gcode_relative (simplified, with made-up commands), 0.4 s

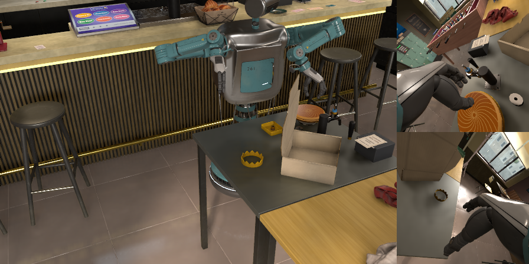R 426 -330 271, 0 0 -100, 97 -26 0, 96, tips 15 -12 123, 21 106 124, 4 106 125. L 520 121 184, 1 0 -100, -64 -77 -1, 38, tips 15 -20 124, 24 -73 125, 6 -73 125. Base. Camera 1997 -938 997, -83 26 -50, 31 95 -3

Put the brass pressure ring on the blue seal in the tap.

T2 G91 G1 X-33.7 Y-90.6 Z-1.0 A0.0 B0.0 C-5.5 S38.3
